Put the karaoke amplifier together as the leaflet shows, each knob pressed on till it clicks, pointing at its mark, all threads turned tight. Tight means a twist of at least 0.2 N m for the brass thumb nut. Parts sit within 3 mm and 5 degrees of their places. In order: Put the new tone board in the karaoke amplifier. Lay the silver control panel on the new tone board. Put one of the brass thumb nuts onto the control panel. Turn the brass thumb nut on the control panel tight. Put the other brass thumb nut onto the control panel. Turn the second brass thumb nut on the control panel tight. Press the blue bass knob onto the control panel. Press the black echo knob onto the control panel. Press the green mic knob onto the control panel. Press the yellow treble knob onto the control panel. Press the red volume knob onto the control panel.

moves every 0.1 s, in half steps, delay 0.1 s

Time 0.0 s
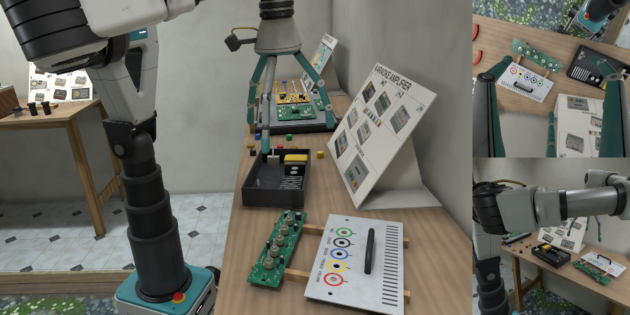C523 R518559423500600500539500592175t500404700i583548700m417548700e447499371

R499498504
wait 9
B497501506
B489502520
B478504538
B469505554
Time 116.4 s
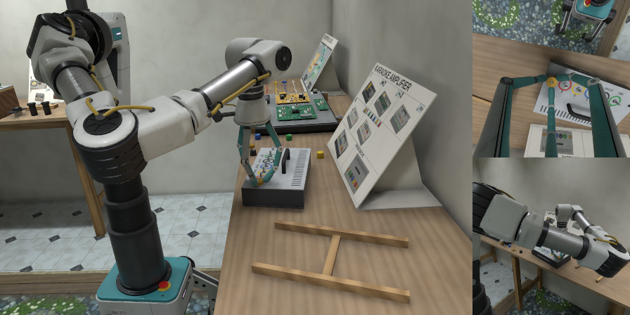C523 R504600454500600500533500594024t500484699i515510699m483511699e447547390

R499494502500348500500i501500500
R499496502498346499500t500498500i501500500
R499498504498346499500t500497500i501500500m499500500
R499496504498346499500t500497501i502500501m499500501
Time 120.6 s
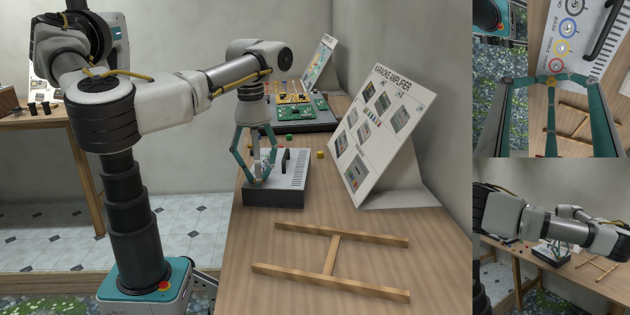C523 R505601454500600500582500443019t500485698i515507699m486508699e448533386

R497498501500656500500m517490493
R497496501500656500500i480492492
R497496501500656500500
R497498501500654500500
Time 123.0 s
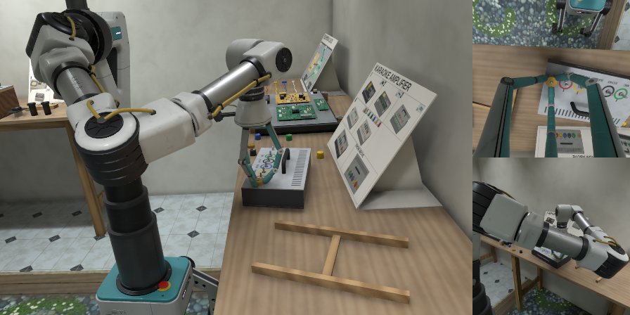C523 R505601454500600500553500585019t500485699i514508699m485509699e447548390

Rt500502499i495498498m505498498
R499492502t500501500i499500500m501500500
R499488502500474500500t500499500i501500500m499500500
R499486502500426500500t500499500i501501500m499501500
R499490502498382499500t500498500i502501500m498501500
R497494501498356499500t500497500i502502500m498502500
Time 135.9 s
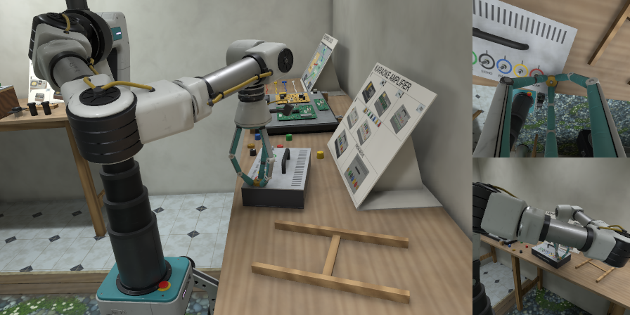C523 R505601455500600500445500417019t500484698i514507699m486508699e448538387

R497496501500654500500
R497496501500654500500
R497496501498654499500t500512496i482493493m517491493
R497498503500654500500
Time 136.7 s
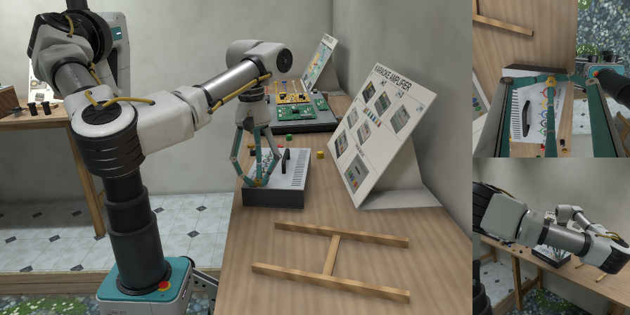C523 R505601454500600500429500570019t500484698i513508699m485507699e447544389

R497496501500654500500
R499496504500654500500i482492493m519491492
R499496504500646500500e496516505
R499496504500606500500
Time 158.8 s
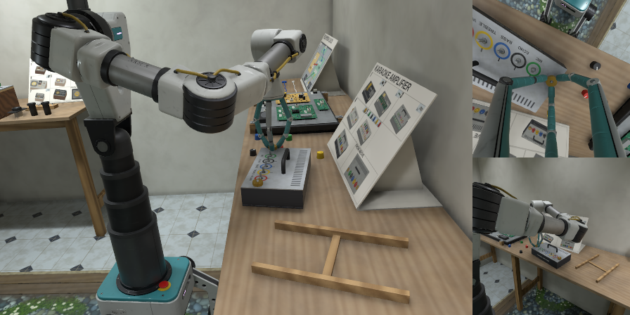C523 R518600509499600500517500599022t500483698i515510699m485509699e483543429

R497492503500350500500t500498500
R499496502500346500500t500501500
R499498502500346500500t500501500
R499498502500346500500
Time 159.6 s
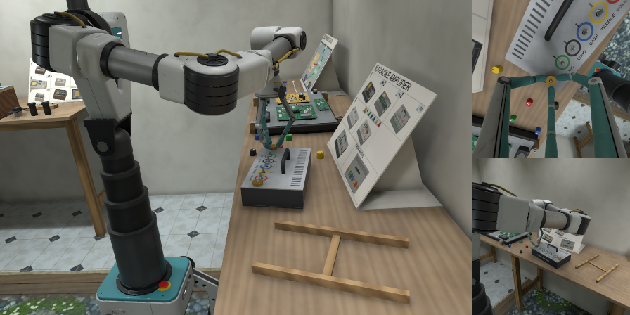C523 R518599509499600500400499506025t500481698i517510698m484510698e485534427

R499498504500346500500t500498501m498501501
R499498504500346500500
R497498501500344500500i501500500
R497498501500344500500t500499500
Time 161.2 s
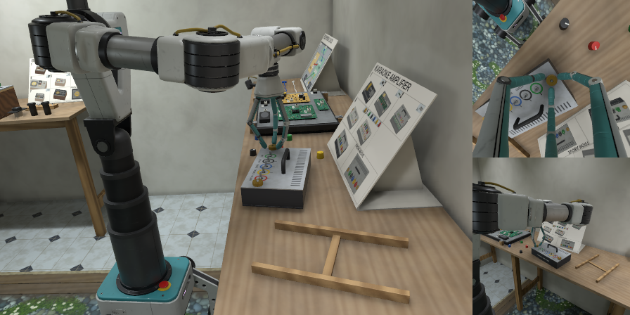C523 R518599509500600500595500531031t500478699i519511699m481511700e487523426

R499502502500442500500
hold
R497498501
hold
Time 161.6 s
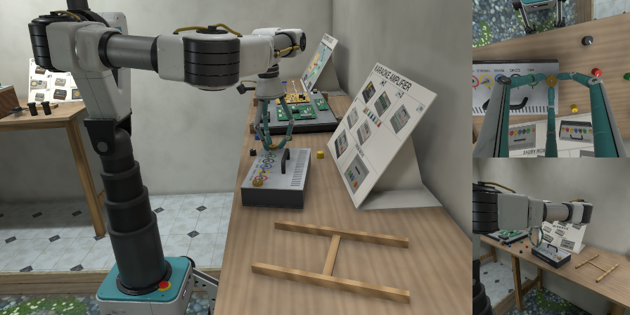C523 R518600509500600500571500571031t500478699i519511699m481511700e487523426

hold
R499500502t500504500i496498500m505497500
R499504502
Rt500504500i496498500
Rt500503499i496497499m505497498
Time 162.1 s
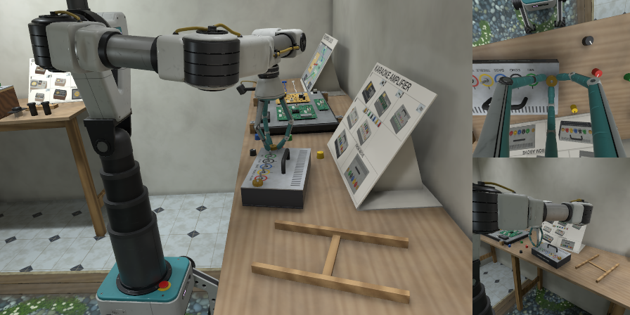C523 R518600509500600500571500571024t500482699i516510699m485509700e487523426

Rt500508497i488493496m512493495
R497498503500508500500t500510497i486492495m515492494
R497498503500548500500t500510497i484491494m516491494
R497498503500596500500t500511496i483490493m517490493
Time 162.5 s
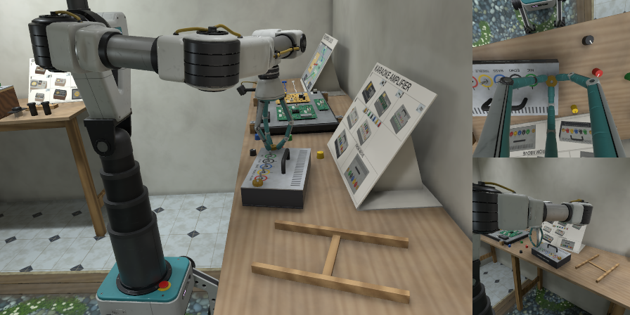C523 R518601509500600500572500569020t500484698i515509699m486508699e487523426

R497498503500634500500
R497498503500648500500
R497498503500652500500i483490493m517489493
R497498503500654500500t500512496i481489492m518488492
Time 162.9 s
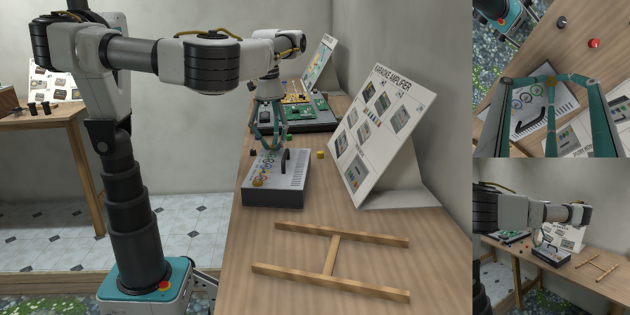C523 R518601509500600500600500505019t500485698i515509699m487508699e486525426

R499496502500656500500m519488492
R499496502500656500500t500513496i480489492
R499496502498654499500
R499496502498654499500
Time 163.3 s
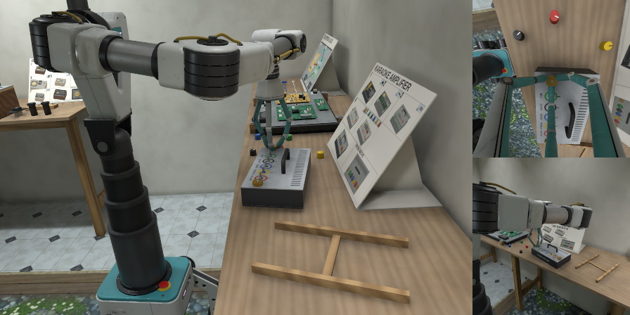C523 R518601509500600500567500426019t500484698i515508699m487508699e486527426

R499496502498654499500
R499498502500656500500t500512496i481490492m517489493
R497498501501656498500
R497496501500654500500i482490493m517490493
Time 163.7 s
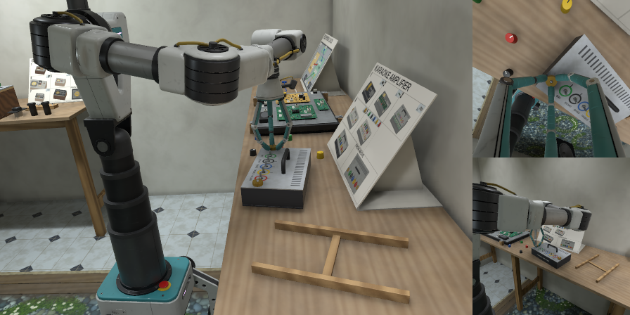C523 R518601509499600500485500401019t500484698i514508699m487507699e486530427

R497496501498654499500
R499496502498654499500
R497496501498656499500t500514495i481490492m518490492
R497496501500654500500
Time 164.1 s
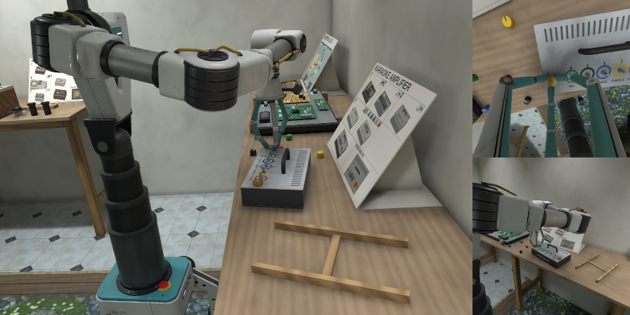C523 R518601509500600500414500448019t500484698i514508699m487507699e485533427

R497496501500654500500
R497496501500654500500t500515495i481489492m519489492
R497496501498656499500i480489491m520489491
R497496501498656499500i480488491
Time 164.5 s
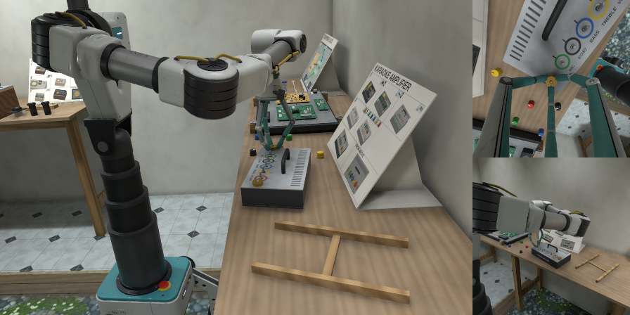C523 R518601509500600500406500533019t500484698i514508699m487507699e484536427

R497496501498654499500
R496496500500654500500
R496496500500654500500
R496496500500646500500
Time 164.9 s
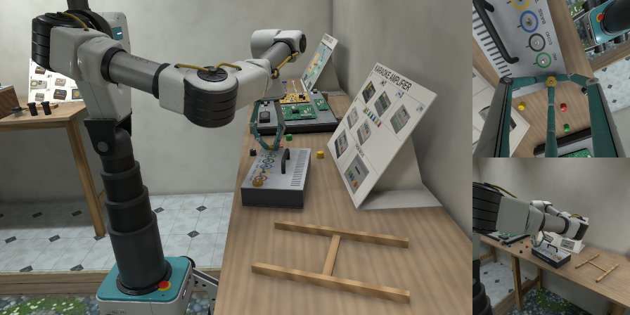C523 R518601509500600500466500594019t500484698i514508699m487507699e484540428

R496496500500606500500
R497496501500558500500
hold
hold
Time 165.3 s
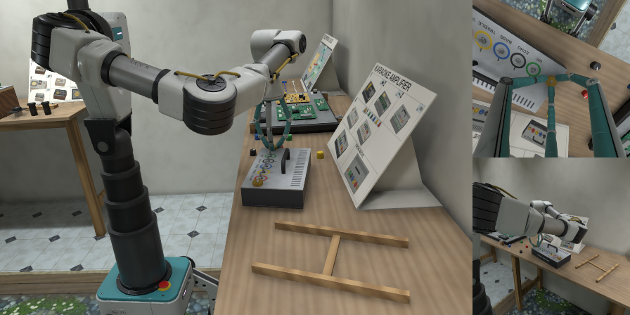C523 R518601509500600500522500598019t500485698i514508699m487508699e483544429

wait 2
R495492502t500507498i490494496m510493496
R495488502498492499500t500499500i500500501m501500500
R497486503498452499500i501500500m499500500
R497486503500404500500t500498500i501500500m499500500
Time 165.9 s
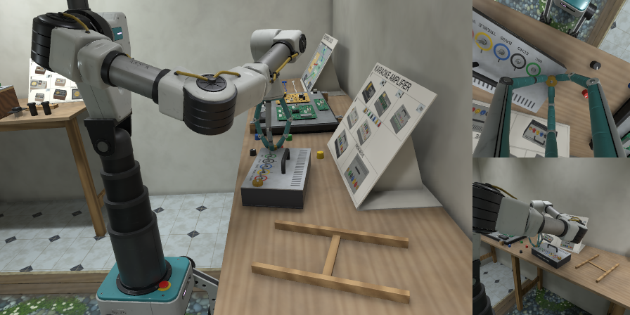C523 R518600509500600500521500598022t500483698i515509700m485509700e483544429

R497490501500366500500t500498500i502501499m499501499
R497496501499350502500
R499498502500348500500
R499498504500346500500t500499500i501501500m498501500
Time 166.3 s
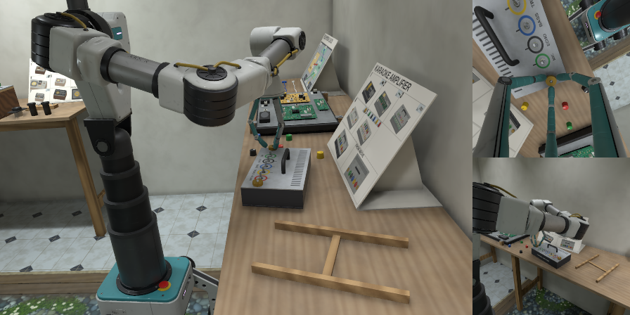C523 R518599509500600500451500587025t500481698i517510699m484510699e484540428

R499498502500346500500t500498501i501501501m497501501
R499498502500346500500t500497501i501501501
R497498501500346500500
R499498502500346500500i501500500
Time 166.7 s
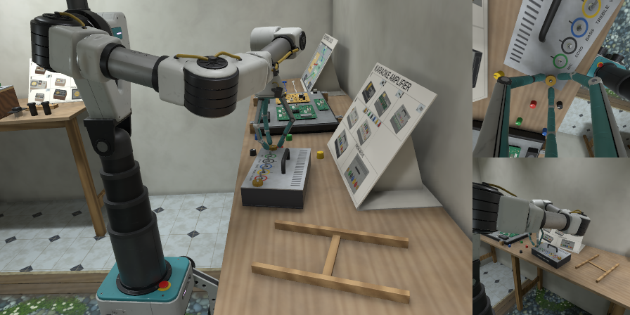C523 R518599509500600500402500518030t500479699i519511700m481511700e485536428

R497498501500346500500
R499498502500346500500
R499498504500346500500
R497498503500346500500
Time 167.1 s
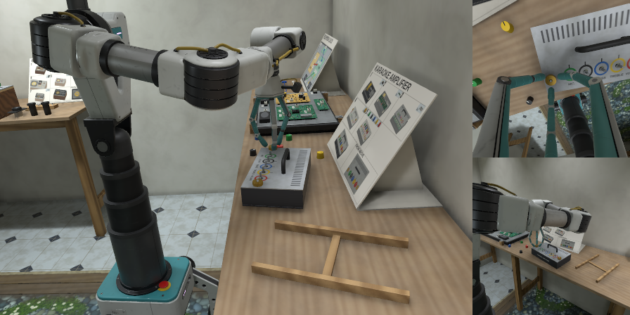C523 R518599509500600500424500435031t500478699i519511699m481511700e485532427

R497498501500346500500
R499498502500346500500
R499498502500346500500
R499498502500346500500
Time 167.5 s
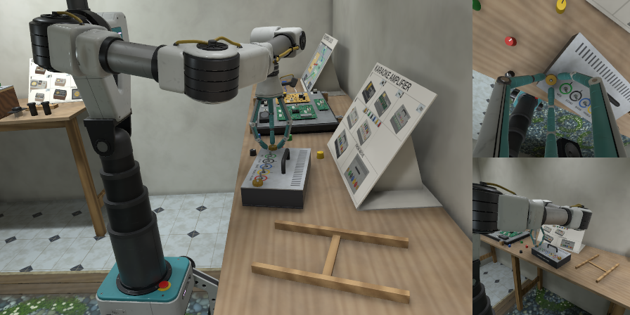C523 R518599509500600500501500400031t500478699i519511699m481511700e486529427

R499496502500346500500
R497498501499346502500
R497498503499346502500
R499498504500346500500
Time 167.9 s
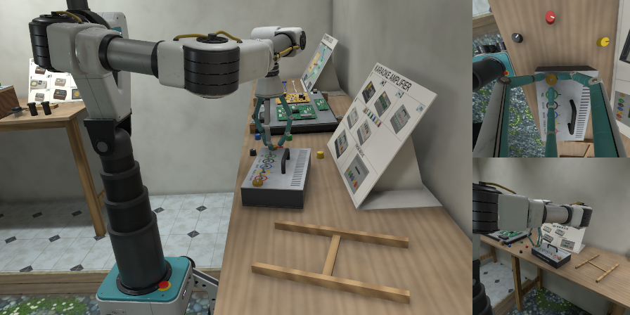C523 R518599509500600500578500437031t500478699i519511699m481511700e486526426

R499498502500346500500
R499498502500346500500
R497500501500346500500
R497504501500354500500
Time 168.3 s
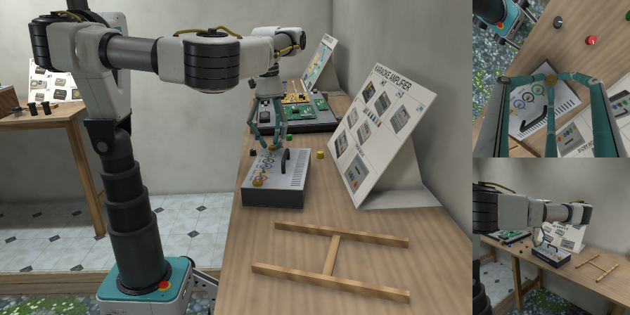C523 R518599509500600500598500519031t500478699i519511699m481511700e487524426

R497504501500394500500
R499502502500442500500
R499498504
hold
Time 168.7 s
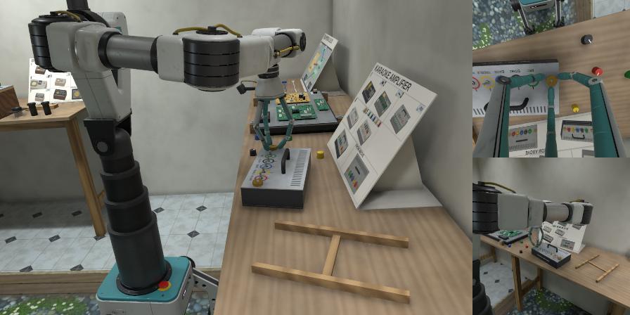C523 R518600509500600500572500569031t500478699i519511699m481511700e487523426

hold
hold
R499502502t500504500i496498500m505498500
R499506502
Rt500504500i496498500m504498500
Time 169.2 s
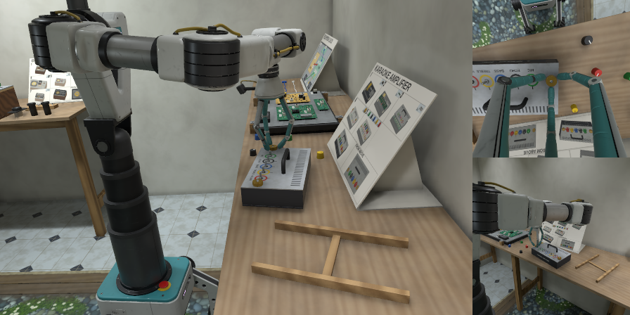C523 R518600509500600500572500570026t500481699i517510699m484510700e487523426

Rt500503499i495497498m505497498
Rt500508497i488493495m512493495
R497498501500508500500t500510497i486492495m514491495
R497498501500548500500t500510497i486492495m514492495
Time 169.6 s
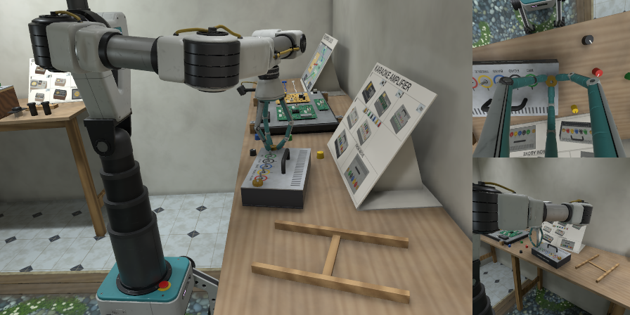C523 R518601509500600500572500570020t500484698i515509699m486508699e487524426

R497498501500596500500t500511496i484491494m516491493
R497498503500632500500m516490494
R497498503500648500500
R497498503500652500500t500512496i481489493m517488493
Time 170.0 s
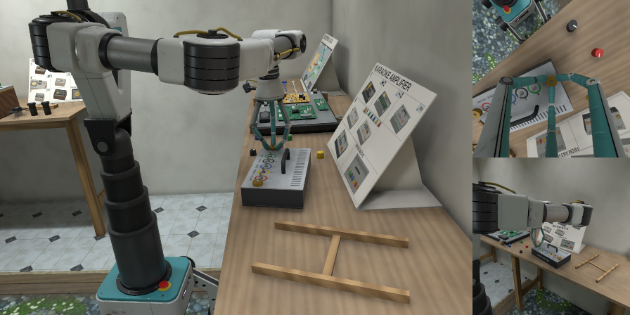C523 R518601509500600500597500525019t500484698i515508699m487509699e486525426

R497498503500654500500t500515495i478487491m520486491
R499498504498654499500t500516495i477486490m522485490
R499496502498654499500i477487490m521486490
R499498502500654500500
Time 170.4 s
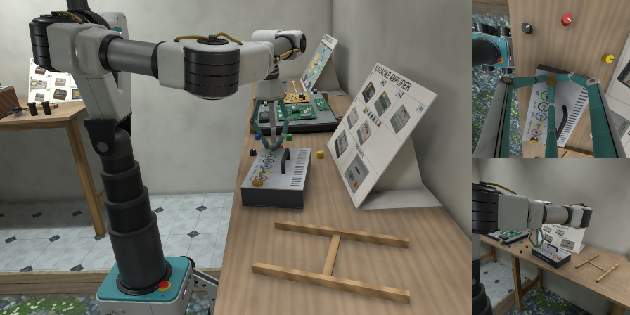C523 R518601509500600500581500442018t500485698i515508699m488508699e486527426

R499498502500656500500t500515495i478488491m520487491
R499496502500656500500
R499496502498654499500
R499496502498654499500
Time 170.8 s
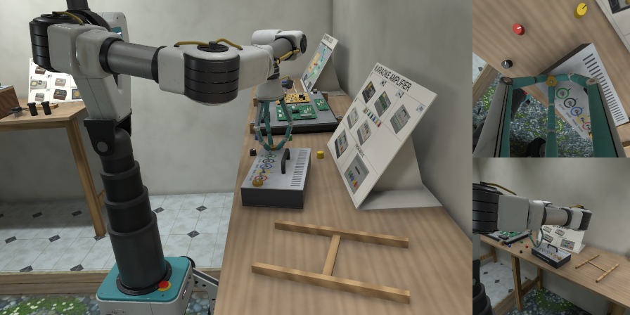C523 R518601509499600500506500400018t500484698i514508699m488508699e486529427

R497498501499654497500
R497498501499654497500
R497496501499654497500
R497496501500654500500
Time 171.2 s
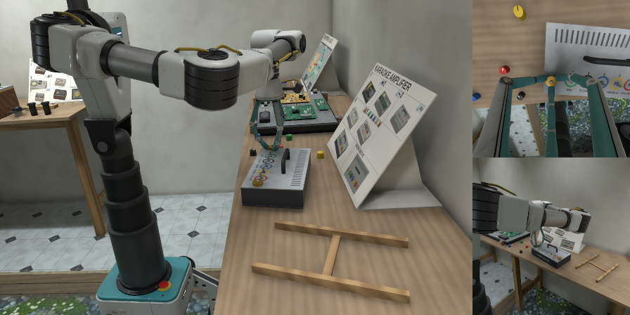C523 R518601509500600500427500431018t500484698i514508698m487508699e485532427

R499496502500654500500i479488492m519488492
R497496501500654500500
R497496501500654500500
R497496501498656499500
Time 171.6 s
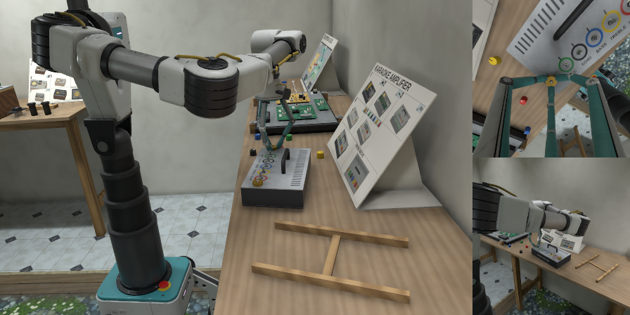C523 R518601509500600500401500512019t500484698i514508699m487508699e485536428

R497498501498656499500t500514495i481489492m519488492
R497496501498654499500i482489492m518489492
R497496501500654500500t500513496
R497496501500654500500
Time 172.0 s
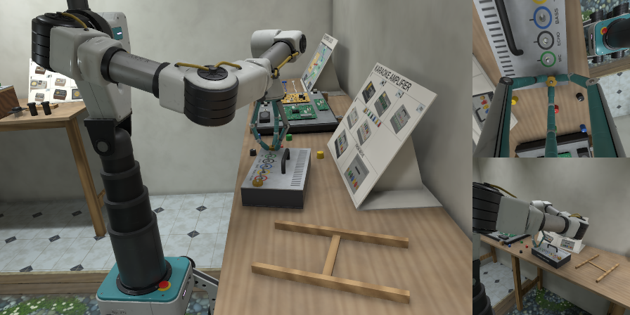C523 R518601509500600500446500584019t500484698i514508699m487508699e484540429

R497496501500646500500
R497498501498606499500
hold
hold
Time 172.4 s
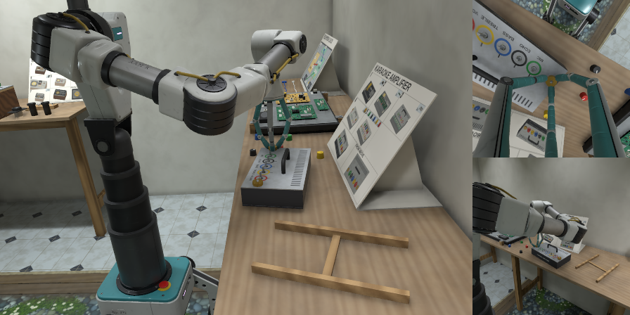C523 R518601509500600500518500598019t500484698i514508699m487508699e483544430

hold
hold
R497496501500500500500
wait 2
R497492501t500506498i491494497m509494497
R497490501500490500500t500499500i499500500m500499500
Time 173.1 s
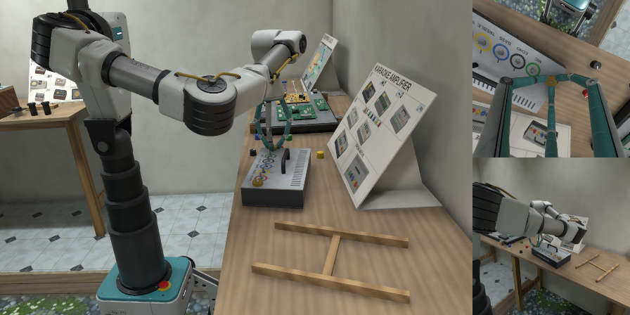C523 R518601509500600500523500597019t500484698i514508699m487508699e483545430

R497486503500450500500i501500500m499500500
R497488503500404500500t500498500i501500499m499500499
R497490503500366500500t500498500i502500499m499501499
R497496501500350500500i502501500
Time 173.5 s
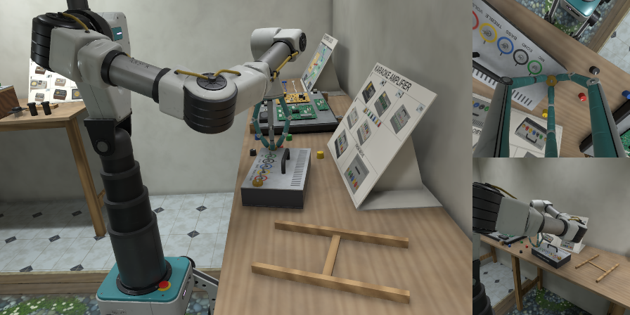C523 R518599509500600500501500600022t500483698i515509699m484509699e483543429

R497498501500346500500m498502500
R499498502500346500500t500498501i502501501m497502501
R499498502500346500500
R499498502500346500500t500498501
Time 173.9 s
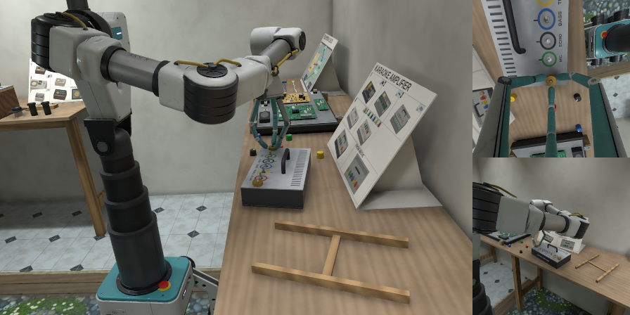C523 R518599509500600500425500566027t500481698i517510699m483510699e484538428

R497498501499346502500t500498500i501501500
R499498502500346500500
R499498504500346500500t500499500
R499498504500346500500
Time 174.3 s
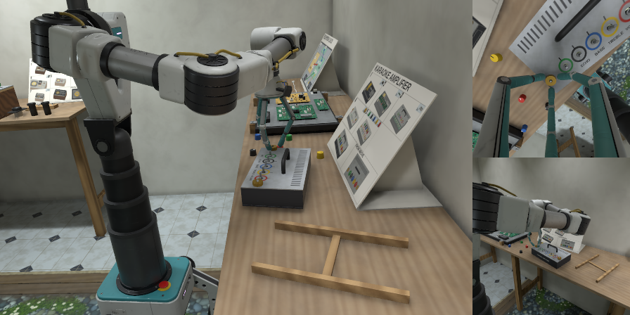C523 R518599509500600500401500485031t500478699i519511699m481511700e485534427

R497498501500346500500
R497498501499346502500
R497498501499346502500
R499496502500346500500
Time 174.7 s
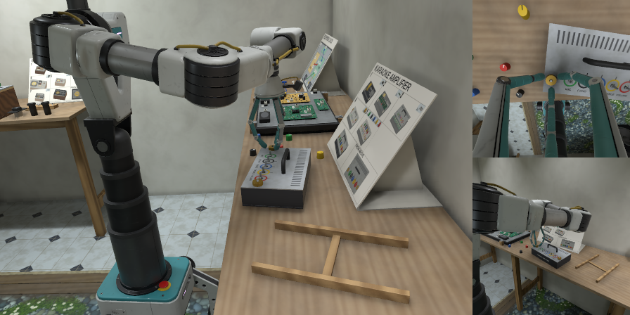C523 R518599509500600499449499414031t500478699i519511699m481511700e486531427

R499498504502346501500
R497498501502346501500
R499498502500346500500
R499498502500346500500
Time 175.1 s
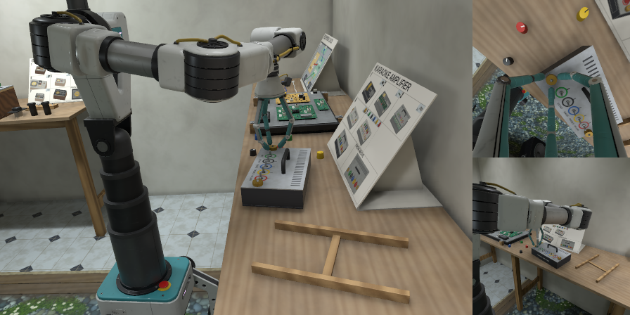C523 R518599509500600500533500406031t500478699i519511699m481511700e486528427

R497498503500346500500
R497498503499346502500
R499498502500346500500
R499498502500346500500
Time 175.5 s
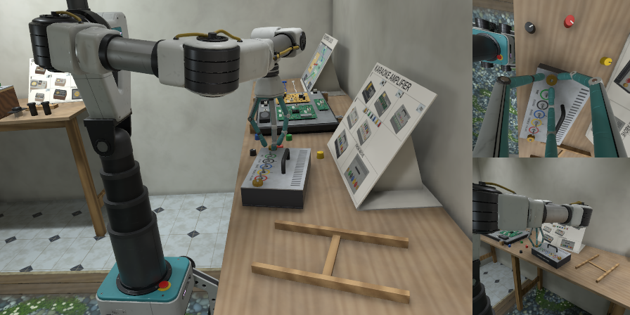C523 R518599509500600500594500466031t500478699i519511699m481511700e486525426

R499500502500346500500
R497504501499354502500
R497504501499394502500
R499502504500442500500
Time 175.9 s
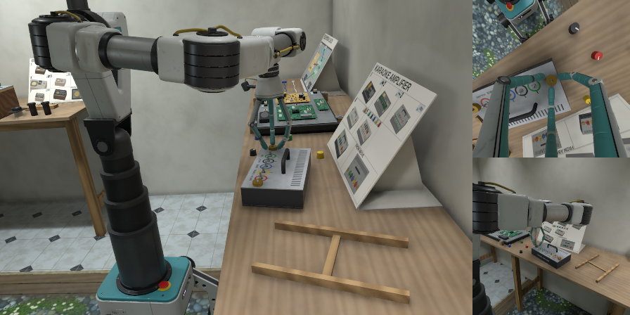C523 R518600509500600500587500550031t500478699i519511699m481511700e487523426

hold
hold
hold
hold
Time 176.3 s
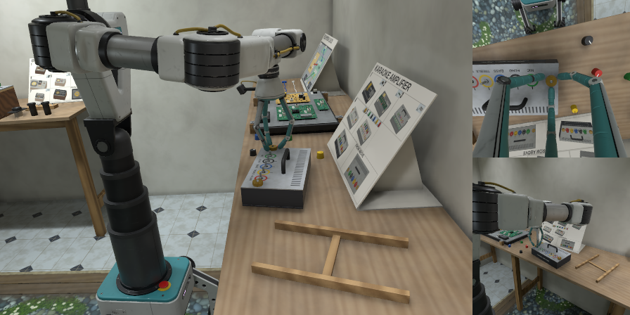C523 R518600509500600500571500570031t500478699i519511699m481511700e487523426

R497500501t500504500i496497500m504497500
R497504501
Rt500504500i496498500
R499502502t500503499i496498498m505497498
Rt500509497i488493495m513493495
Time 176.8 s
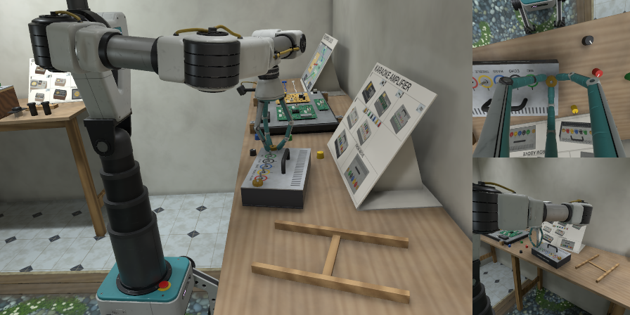C523 R518601509500600500571500570023t500482699i516509700m484509700e487524426

R499498502500508500500t500513495i482490492m519489492
R497498501500548500500t500515494i478488491m522488491
R497498501500596500500t500516494i476488490m524487490
R497498501498634499500t500517494i473487489m525485489
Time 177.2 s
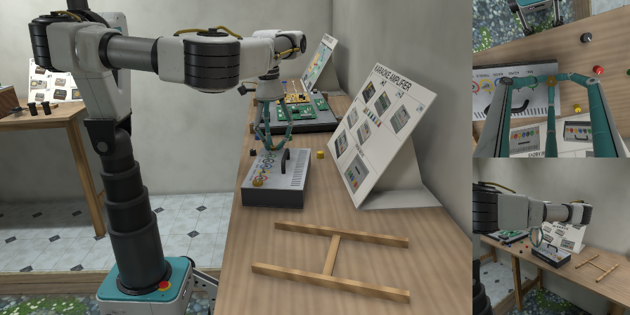C523 R518601509500600500580500560019t500485698i515507698m487508699e487524426

R499498502498648499500t500518494i472487488m526484488
R499498502498652499500i471487488
R499496502500654500500i472488488
R499496502501656498500
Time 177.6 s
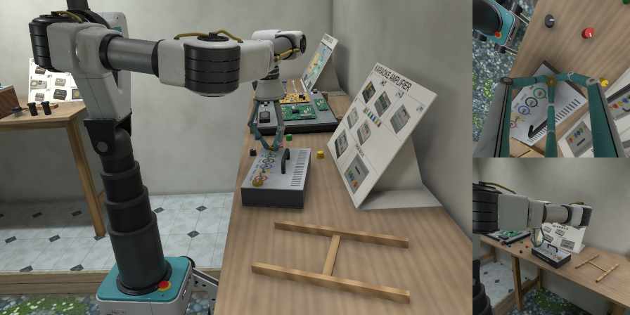C523 R518601509500600499598500482018t500485698i515507698m487508699e486526427

R499496502501656498500
R497498501501654498500t500517494i473489489m525486489
R497496501500654500500
R497496501500654500500
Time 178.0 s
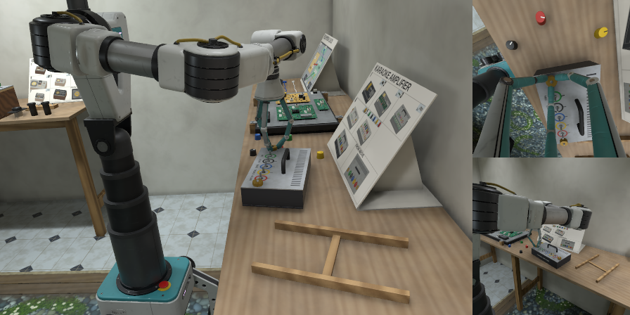C523 R518601509500600500548500412018t500485698i515507698m486507699e486528427

R497496501498654499500
R497496501498654499500
R497496501498654499500
R497496501500654500500t500516494i473490489m525487489
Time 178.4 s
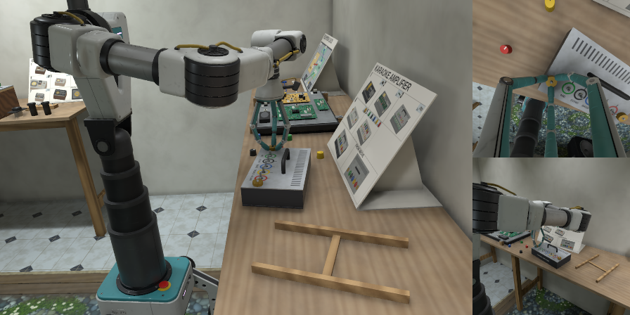C523 R518601509500600500464500407018t500485698i515507698m486507699e486531427

R497496501500654500500
R497496501501654498500
R497496501498654499500
R497496501498654499500t500517494m527487488
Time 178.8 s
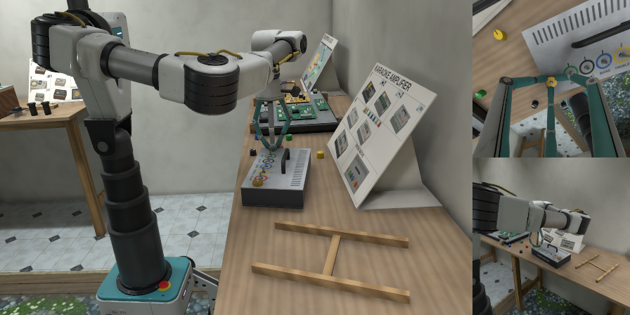C523 R519601509500600500405500469018t500485698i514507698m486507699e485534427

R497496501500654500500
R497496501500654500500
R497496503498654499500
R497496503498654499500
